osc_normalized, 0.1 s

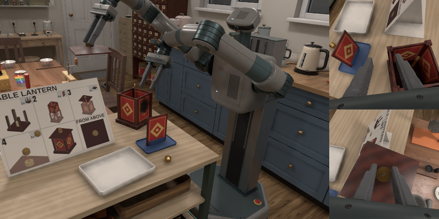R 767 -248 420, 57 9 -82, 15 -99 0, 32. L 536 -146 212, 61 24 -76, 36 -93 0, 50. Base. Camera 1144 849 626, -53 -74 -42, -82 57 4

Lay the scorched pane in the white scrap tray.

[0.000, 0.000, 0.000, 0.000, 0.000, 0.000, 0.65, -0.006, -0.009, -0.003, 0.000, 0.000, 0.000, 0.22, 0.000, 0.000, 0.000]
